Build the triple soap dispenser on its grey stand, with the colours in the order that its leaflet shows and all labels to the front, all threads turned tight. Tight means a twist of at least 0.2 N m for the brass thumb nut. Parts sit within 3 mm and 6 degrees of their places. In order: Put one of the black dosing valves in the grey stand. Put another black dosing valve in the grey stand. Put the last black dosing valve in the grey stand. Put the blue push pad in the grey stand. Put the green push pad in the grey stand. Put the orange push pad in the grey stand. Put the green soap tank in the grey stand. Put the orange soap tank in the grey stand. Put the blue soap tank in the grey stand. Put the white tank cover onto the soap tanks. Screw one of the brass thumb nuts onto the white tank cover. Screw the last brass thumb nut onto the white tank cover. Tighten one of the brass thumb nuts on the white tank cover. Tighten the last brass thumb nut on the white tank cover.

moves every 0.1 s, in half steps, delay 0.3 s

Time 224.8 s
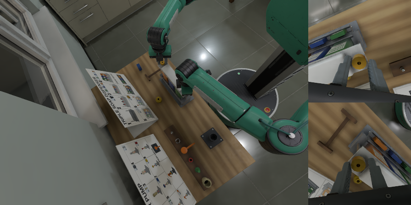C569 R478697368501600500600499497031e514660452 L507696322501600500506500400031e573637257

R502498500500390500500 L504500500498390502500
R502498500500390500500 L504498500500390500500
R504498500500388500500 L502496500500388500500
R502496500500388500500 L502498498500388500500
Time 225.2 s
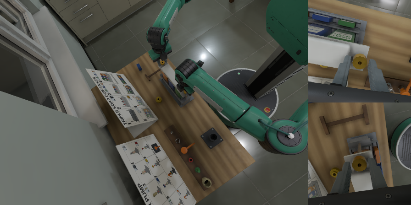C569 R478697368501600500574500567031e514657453 L507697321500600500573500432031e573638257

R502496500500390502500 L504498500500390502500
R502496498498390502500 L504498500500388502500
R504498498500390500500 L504498500500388500500
R504498500500390500500 L502498498500390500500e498518506
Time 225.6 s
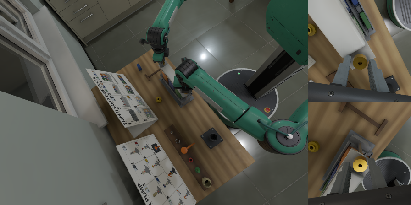C569 R478697368501600500503500600031e513654454 L507697322501600500600499506031e574640257

R504498500500388500500 L502498498498390500500
R502496500500388500500 L502498500498390500500
R502496498500390500500 L504498500500390502500
R502498500500390500500 L504498500500388502500
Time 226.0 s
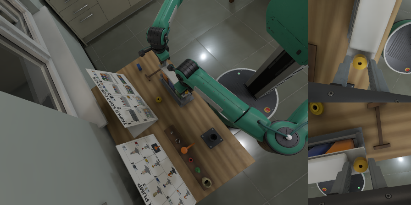C569 R478697368500600500431500572031e513651455 L507697322501600500565499576031e574642257

R504498500500390500500 L504498500500388500500
R504496500500388500500 L502498500500388500500
R502496500500388500500 L502498500500388500500
R502496498498388500500 L502498498498388500500
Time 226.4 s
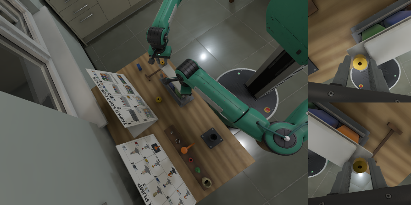C569 R478697368500600500400500500031e512649455 L507697322501600500491500600031e574645258

R502498500500388500500 L504498500498388500500
R504498500500388500500 L502498500500390502500
R502498500500388500500 L502496500500390502500
R502496498500388500500 L504498498500388500500
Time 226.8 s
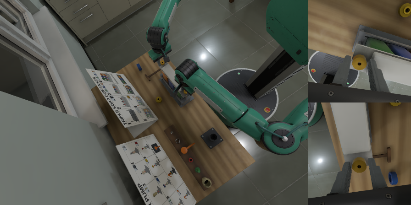C569 R478696368500600500431500428031e512647455 L507697322501600500421501562031e574647258

R502498498500390500500 L504498500500390500500
R504498500500398500500 L502498498500396500500
R504498500500434500500 L502498498500432500500
R504496500500474502500
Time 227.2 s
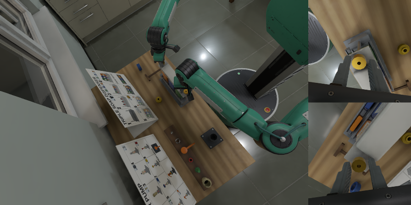C569 R478696368500600500504500400031e511646455 L507696322501600500401501487031e575650259

L504498500500496500500
hold
hold
R502498498500502500469 L502498500500500500469
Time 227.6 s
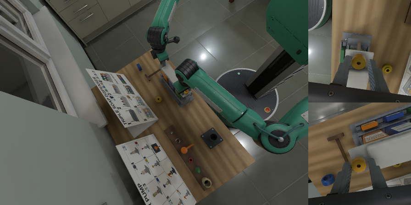C569 R478696368500600500543500410031e512645456 L507696322501600500414501449031e575651259

hold
hold
hold
R504498498500506500500 L502498498500508502500
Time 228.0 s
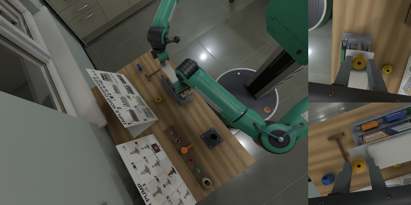C569 R478696368500600500542500409024e512645456 L507696322501600500414501449024e575651259

R504498498500544500500 L502498498500546502500
R504498496500586500500 L502498498500586500500
R504498496500608500500 L502498498500608500500
R504498496500610500500 L502498498500610500500
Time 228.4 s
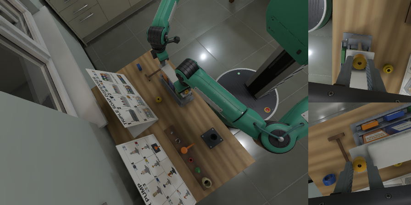C569 R478696368500600500531500405024e512645456 L507696322501600500408501460024e575651259

R504498496500610500500e500506496 L502498498500610500500
R504498496500610500500 L502498498500610500500
R504498496498610500500 L502498498500610500500
R504498496498612500500 L502498498500612500500
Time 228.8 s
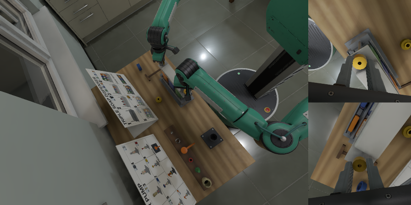C569 R478696368500600500455500411024e512647455 L507696322501600499407501537024e574648258

R504498496498612500500 L502498498500612500500
R504498496498612500500 L502498498500612498500
R504498496498610500500 L502498498500610498500
R504498496500612500500 L502500498500610500500
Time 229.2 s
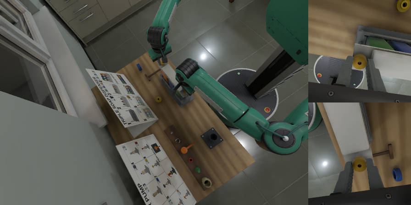C569 R478696368500600501404500471024e512649455 L507696322500600500463500593024e574645258

R504498496500612500500 L502500498502610500500
R506498496500612500500 L502500498502612500500
R506498496498612500500 L502500498500612500500
R506498496500612500500 L502500498500610500500
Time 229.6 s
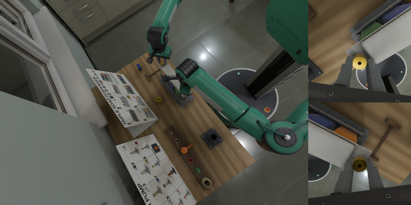C569 R478696368500600501412500548024e512651454 L507696322501600500540500592024e574642257

R506498496500612500500 L502500498502610500500
R506498496500610500500 L502500498502610500500
R506498496500610500500 L502500498500612500500
R506498496500612500500 L502500496500612500500
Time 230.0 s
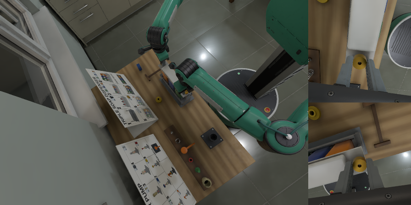C569 R478696368500600500475500597024e513654454 L507696322501600500594499534024e574640257

R506500496500612500500 L502500496500612500500
R506500496500612500500e501512492 L502500496500612500500
R506500496500612500500 L502500496500610500500
R506500496500612500500 L502500498500610500500
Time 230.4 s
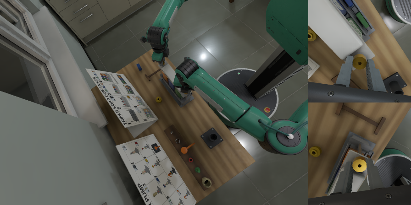C569 R478696368500600500552500585024e513657453 L507696322501600500589499455024e574638257

R506500496500610500500 L502500496500610500500
R506500496498602500500 L502500496500602500500
R506500496498568500500 L502500496500568500500
hold
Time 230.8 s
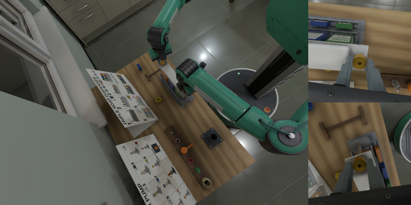C569 R478696368500600501598500522024e514659452 L507696322500600500530500405024e573637257

L502500496500504500500
hold
R506500496500500498510 L502500496500498500510
R506500496500500498507 L502500496500498500507
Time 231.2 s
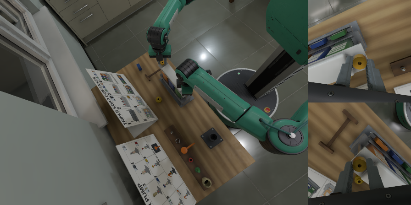C569 R478696368500600500600500492024e514661452 L507696322501600500500500400024e573637257

hold
hold
R504498502500494502500 L504496502500492500500
R504496500500456502500 L504496502500456500500
R502496500500414500500 L502498500500416500500
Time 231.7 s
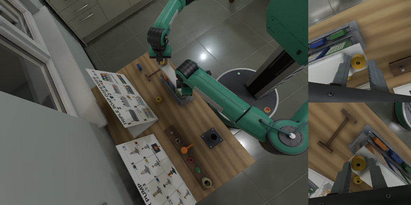C569 R479697367501600500600499492031e514661452 L507697321501600500500500400031e573637257

R502498498500394500500 L502498500498394500500
R502498500500390500500 L504498500498390502500
R504498500500388500500 L504498500500390502500
R502496500498390500500 L504498500500388502500
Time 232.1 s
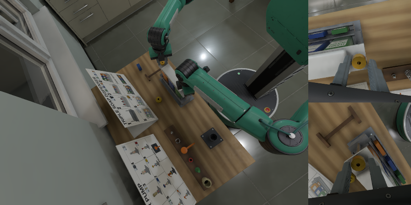C569 R478697368500600500595500532031e514659452 L507696321501600500540500408031e573637257

R502498498500388500500 L502498498500388500500
R502496500500390500500 L502498500500390500500
R502496500500390500500 L502498500500390502500
R502498500498390500500 L504498500500388502500e500516502
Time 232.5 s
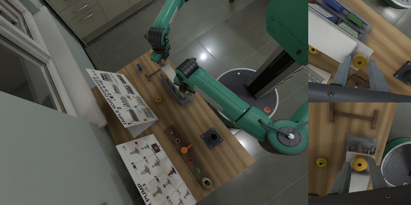C569 R479697368500600500542500591031e513656453 L507696322501600499594499466031e573638257

R504498500498390500500 L504498498500390500500
R504496500500388500500 L504498498500390500500
R502496498500390502500 L502498500500390502500
R502498498500390502500 L502498500500388502500
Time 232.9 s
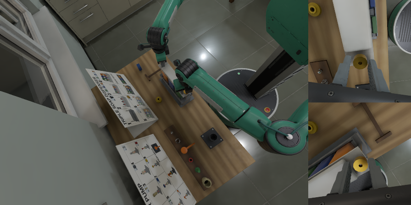C569 R478697368501600500464500593031e513653454 L507696322501600500590499544031e574641257

R502498500500390500500 L502498500500390500500
R502498500500388500500 L502498500500388500500
R502498500500390500500 L504498500498390500500
R504496500500390500500 L504498500498390500500
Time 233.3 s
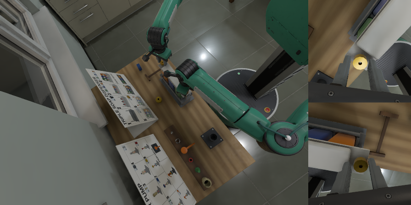C569 R478696368500600500408500539031e512651455 L507696322500600500531500595031e574643257

R504496500500390500500 L504498500500390500500
R502496498500388500500 L502498498500388500500
R502498498500390500500 L502498498500390502500
R502498500500390500500 L502498500500390502500
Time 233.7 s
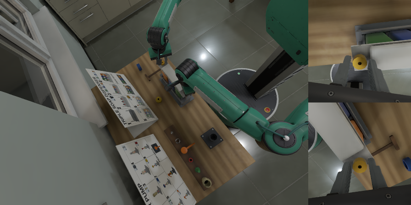C569 R478697368500600500408500460031e512649455 L507696322501600500453501588031e574645258

R502498500500388500500e498488498 L504498500500388500500
R502496500500388500500 L504498500500388500500e499522510
R504498500500390500500 L502498500500390500500
R504498500500398500500 L502500500500398500500
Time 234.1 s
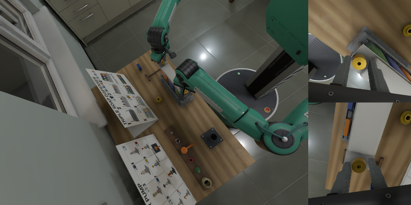C569 R478697368500600500465500406031e512646455 L507696322500600500404500527031e574647258

R502498498500434500500 L502498498500432500500
R502496498500474500500
hold
L504498500
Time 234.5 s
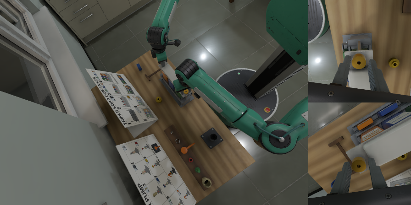C569 R478697368500600500538500408031e511645455 L506696322501600500411501454031e575651259

hold
hold
R502498500500500500492 L502498500500500500492
hold
R504498498500500500492 L504498498500500500492
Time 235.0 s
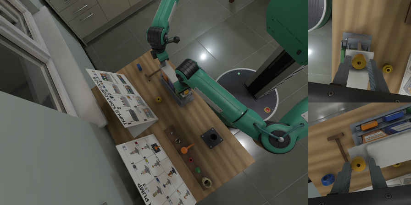C569 R478696368501600500542500409031e511645455 L507696322501600500413501450031e575651259

hold
R506498498500500500492
L502498498500500500492
R504498498500520500500 L502498498500524500500
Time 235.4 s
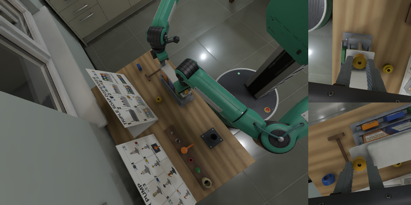C569 R478696368500600500542500409024e511645455 L507696322501600500413501450024e575651259

R506498498500558500500 L502498498500566500500
R506498498500588500500 L502498498500598500500
R506498496500598500500 L502498496500610500500
R506498496500598500500 L502498496500612500500
R506498496500598500500 L502498496500612500500
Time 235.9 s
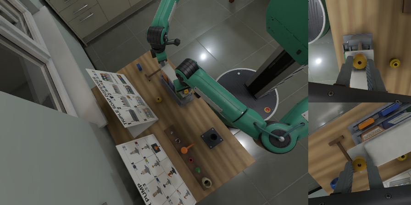C569 R478696368500600500508500400024e512645455 L507696322501600500401501488024e574649259

R506498496500598500500 L502498496500612500500
R506498494500598500500 L500498498500612500500
R506498494498598500500 L500498498500610500500
R506498494498600500500 L500498498500612500500
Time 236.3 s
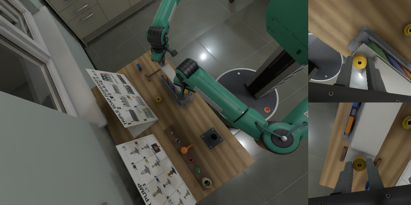C569 R478696369500600501441500419024e512647455 L507696322501600500423501564024e574646258

R506498494498598500500 L500498498502610502500
R506498494498598500500e500506494 L500498498502612502500
R504498494498600500500 L500498498502612502500
R503500492498598500500 L500498498500612500500
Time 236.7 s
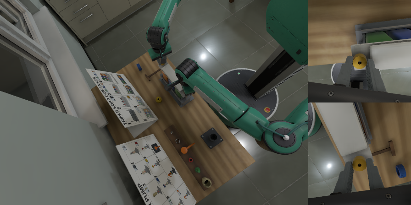C569 R478696369500600501403500476024e512649455 L507696322501600500491501600024e574644258

R503500492498598500500 L500498498500612500500
R503500492498598500500 L500498498502612500500
R503500492498600502500 L502498498502612500500
R503500492498598502500 L502498498502610500500
